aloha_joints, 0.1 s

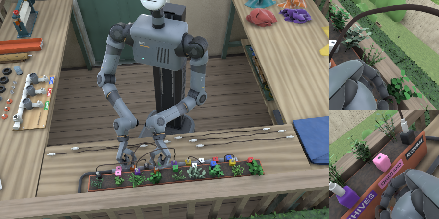R joints 31 18 -50 83 6 -44 123, 660 56 62, 27 80 -54, 82 -48 -31, 0, tips 16 35 108, 24 53 109, 6 44 67, -13 42 60. L joints 14 12 -26 96 -33 -70 145, 664 191 139, 85 -25 -46, -14 -96 24, 0, tips 16 -36 108, 24 -53 109, 6 -44 67, -13 -42 60. Torso joints 734. Base. Camera 1218 467 1412, -56 -22 -80, -33 94 -3
[0.244, 0.204, -0.448, 1.678, -0.577, -1.230, 2.536, 0.00, 0.016, -0.036, 0.108, 0.024, -0.053, 0.109, 0.006, -0.044, 0.067, -0.013, -0.042, 0.060, 0.538, 0.320, -0.867, 1.446, 0.099, -0.760, 2.143, 0.00, 0.016, 0.035, 0.108, 0.024, 0.053, 0.109, 0.006, 0.044, 0.067, -0.013, 0.042, 0.060, 0.734, 0.000, 0.000, 0.000]

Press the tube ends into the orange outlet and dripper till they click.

[0.243, 0.204, -0.449, 1.677, -0.578, -1.230, 2.537, 0.00, 0.017, -0.037, 0.107, 0.024, -0.052, 0.108, 0.006, -0.044, 0.069, -0.013, -0.041, 0.062, 0.537, 0.321, -0.867, 1.447, 0.099, -0.760, 2.143, 0.00, 0.017, 0.037, 0.107, 0.024, 0.052, 0.108, 0.006, 0.044, 0.069, -0.013, 0.041, 0.062, 0.734, 0.000, 0.000, 0.000]
